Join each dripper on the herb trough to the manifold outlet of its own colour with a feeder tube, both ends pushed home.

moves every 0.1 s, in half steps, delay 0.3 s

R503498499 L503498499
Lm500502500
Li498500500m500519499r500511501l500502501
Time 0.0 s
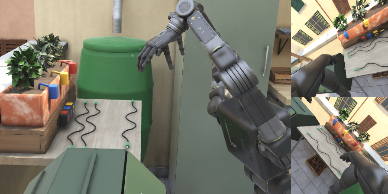C517 R530577670500600500405500468096t515488623i521606624m504606625r487607622l472604602e595583715 L512572575500600500595500532096t515512623i521394624m504394625r487393622l472396602e576569533

Li496500500m500544485r500542494l502524507
Li495500500m501556462r502564467l506554496
Li496500500m502543456r503553447l507562469
Lm502520467r502526452l504540454
Lm501505486l502514464
Lm501502493r500500493l501500484
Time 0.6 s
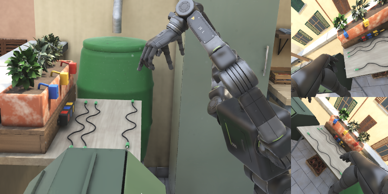C517 R530577671500600500405500468096t515488623i521606624m504606625r487607622l472604602e595583715 L512572575500600500595500532074t515512623i516395624m505451593r489456593l477448600e576569533

Lm500500495r500500498l501500497
Rm500498500 Ll501500498
Ri498500500m500481499r500489501l500498501 Lr500499499l500500498
Ri496500500m500456485r500458494l502476507
Ri495500500m502444462r502436467l506446496 Ll500500498
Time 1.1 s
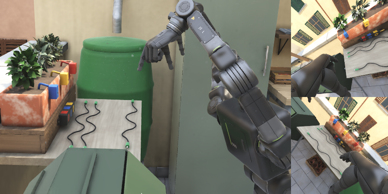C517 R530577671500600500405500468096t515488623i521606624m504606625r487607622l472604602e595583715 L512572575500600500595500532072t515512623i515395624m506457575r490460567l479461563e576569533

Ri496500500m502457456r503447447l507438468
Rm502480467r502474452l504460454 Ll500500498
Rl502486464
Rm500498493l501500485
Rm500500495r500501497l501500497
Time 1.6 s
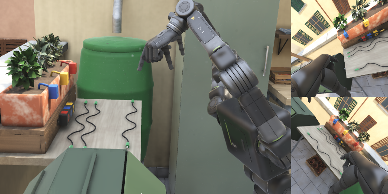C517 R530577671500600500405500468072t515488623i516605624m506544580r490539571l478538570e595583715 L512572575500600500595500532072t515512623i515395624m506456574r490460566l478461560e576569533

Rl501500498 B502497495
B508488481
Rl500500498 B516477464
Rl500500498 B522467449
B525462441
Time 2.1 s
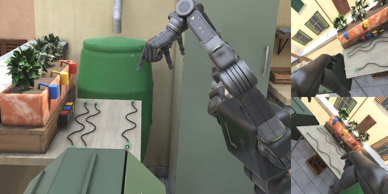C517 R530576675500600501404500472072t515488623i515605624m506544574r490540566l479538562e596583717 L509572581500600501596500528072t515512623i515395624m506456574r490460566l478461559e572569536

Rl500500498 B526459437
B525462440
B521468449
B515477463
B508488481
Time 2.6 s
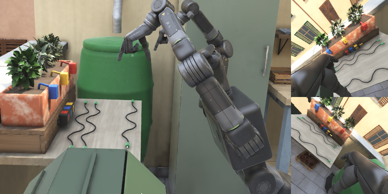C517 R528578715500600499400500494072t515488623i515605624m506544574r490540566l478539560e602583739 L486573628501600500600499506072t515512623i515395624m506456574r490460566l478461559e540569567

hold
hold
hold
hold
hold
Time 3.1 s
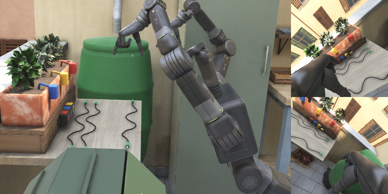C517 R530577722500600500400500499072t515488623i515605624m506544574r490540566l478539560e606582745 L484572637500600500600500501072t515512623i515395624m506456574r490460566l478461559e532569577

hold
hold
hold
hold
hold
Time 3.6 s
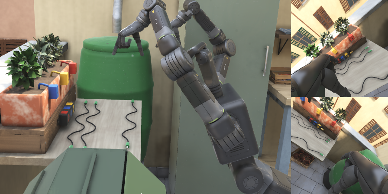C517 R530577723500600500400500499072t515488623i515605624m506544574r490540566l478539560e606583745 L484572638500600500600500501072t515512623i515395624m506456574r490460566l478461559e532569578

B500502500
B502511500
B505525500
B507536500
B507537501
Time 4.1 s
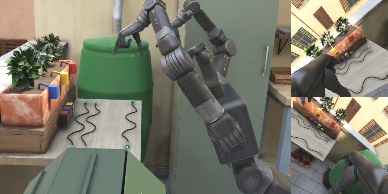C517 R530578721500600499400500499072t515488623i515605624m506544574r490540566l478539560e605583743 L483572636500600499600500501072t515512623i515395624m506456574r490460566l478461559e531569576

B505526501
hold
hold
hold
hold
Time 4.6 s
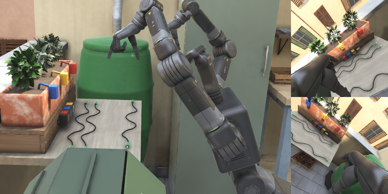C517 R527577705500600501400500499072t515488623i515605624m506544574r490540566l478539560e602583728 L480572620500600501600500502072t515512623i515395624m506456574r490460566l478461559e529569561

hold
hold
hold
hold
hold
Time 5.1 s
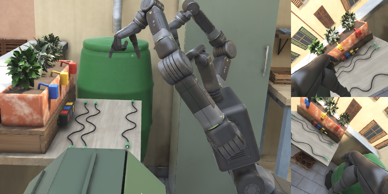C517 R527577706500600500400500499072t515488623i515605624m506544574r490540566l478539560e603583729 L481572621500600500600500502072t515512623i515395624m506456574r490460566l478461559e529569562

hold
R498508504484510506500t500501500i500495501 L491506492510510498500t500499500i500505501
R495522511468520513500t500506502i500489502 L477516488520520493500t500494502i500512502
R491532520455524518500t500511501i500484498 L469528480521522492500t500489501i500516498
R487538520449526522500t500514501i500486495 L471532477513520495500t500486501i500514495
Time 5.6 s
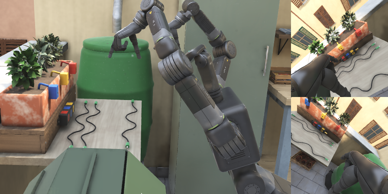C517 R527578707499600496400499501071t515488623i515604624m506544574r490540566l478539559e603584730 L480573622501600502600499499071t515512623i515396624m506456574r490460566l478461559e528570560

R481542518447526521500t500512498i500488488 L471534470508516497500t500488498i500512488
R475542513450522520500t500509494i501489485e490608548 L473536467503512497500t500491494i501511485
R465542507454516517500t500510487i501490488e481602540 L471542461498508499500t500490487i501510488
R459540500461508516500t501511484i501490493e482586527 L472544460495506502500t500489484i501510493
R452540495464502513500t501510487i501490498e491568516 L472546458492504503500t501490487i501509498
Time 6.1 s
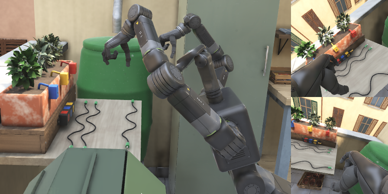C517 R520589711474584453405487528040t515506621i516579611m506544574r490540566l478539559e603610744 L471583615507599513598495482040t516494621i516421611m506456574r490460566l478461559e519579547

R447542492467494512500t501512493i500495500e506550507 L473548456488502502500t501488493i500505500
R439544489467488512500t501511498i501495500e503536503 L473548456486502503500t501489498i500505500
R431546488467484512500t500503499i501497499 L473548456483500504500t500497499i500503499
R425548483471480512500t500510497i502487495m500500498r500500498l501501498 L473550456481498505500t500490497i502513495m500500498r500500498l501499498
R416546477476476509500t500499500i500499500m501500500r500500501l501500500 L473550456480498507500t500501500i500501500m500500501r500501500l501500500e498512480
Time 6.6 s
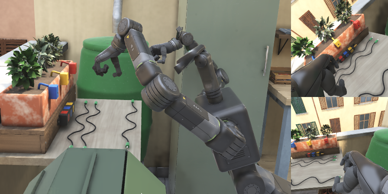C517 R505600709469561427405486529018t517524607i517569608m506544574r490540566l478539559e602626748 L463596604505600503598495479017t517476607i517431608m506456574r490460566l478461559e516586538

R411544473485476509500t500502500m500500501r500500501 L474550454478496506500t501498500m500500501
R407544469497476507500l500500501 L474550454476494505500t501501501m500500501r500500501
R402544465508476506500 L474550454476494505500
R401542462517478505500 L473550456474494504500
R404540461529480504500 L473550456474492504500
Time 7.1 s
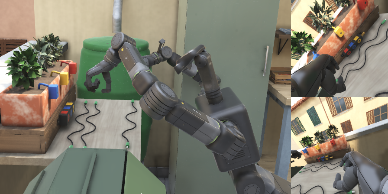C517 R482612702483548414402482509014t517526606i518566607m506544574r490540566l479539559e586630752 L455610592501599483599496484014t517474606i517434607m506456574r490460566l479461559e515590532

R408538461540484502500e363508479 L473550456474492504500
R410536461554488497500e364494466 L475548457474492504500
R414534461565494495500e370478453 L475550457475492502500e491512505
R420534464579500493500e377462443 L474548459475490502500e491508507
R426536464590506493500e384450431 L476546459477490503500
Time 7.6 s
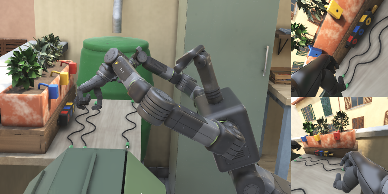C517 R460623694495571429402482489014t517526606i518567607m506544575r490540566l479539560e552633748 L449622581500593463599496490013t517473606i517433608m506457574r490460566l479461559e513595531

R434534467598512494500e392440421 L475544461477490503500
R440532472606516497500e402438413 L474542463479492504500
R449530476606516502500e418450413 L475538467481492505500
R458528480599514508500e431464416 L478532471485492504500
R470528485585508510500e447478430 L482528475488494503500
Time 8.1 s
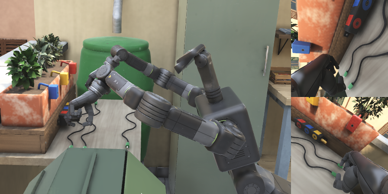C517 R439635687500599512401501487014t517526606i518567608m506544575r490540566l479539560e523620730 L441635569502582443600498500013t517473606i517433608m506457574r490460566l479461559e510598532

R477524488567504511500 L487520479490494502500
R490514493538502508500 L494510489
L500502496
R504498502502500501500
hold
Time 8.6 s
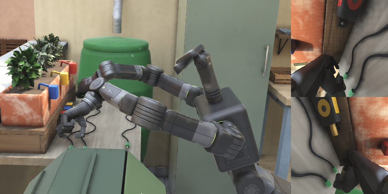C517 R432640686496577563400500494014t517526606i518567608m506544575r490540566l479539560e511615714 L437641564504577436600500506013t517473606i517433608m506457574r490460566l479461559e508601534

hold
hold
hold
R503496499 L503496497
hold
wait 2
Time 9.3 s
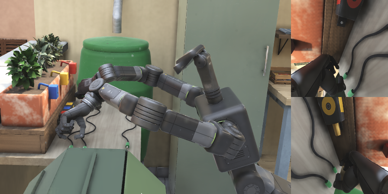C517 R432641687496577564400500494014t517526606i518567608m506544575r490540566l479539560e512615715 L437641564504577436600500506013t517473606i517433608m506457574r490460566l479461559e508601534

R497512497t501502500i500497500 L503512497t500498500i500503500
R492526494t501504500i500495500 L506528496t500495500i501505500
R492532494 L506534496
R495526496t500504500i500495500 L503528497i501505500
R502516496i501495500 L503516497t500498500i500505500
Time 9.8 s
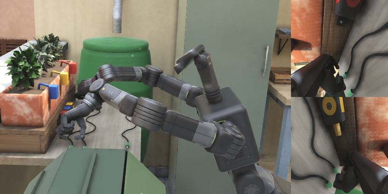C517 R431644686496577564400500494010t518529606i518564608m506544575r490540566l479539559e511616714 L437645564504577436600500506009t517471606i518436608m506457574r490460566l479461559e508602533

R503508499i501495500 L504510500i500505500
Rt500502500i501495500 L503502499t500498500i500505500
R502500501t500503500i500495500 L503502499t500497500i501505500
Rt500504500i500495500 Lt500496500i501505500
Rt500504500i500495500 Lt500496500i501505500
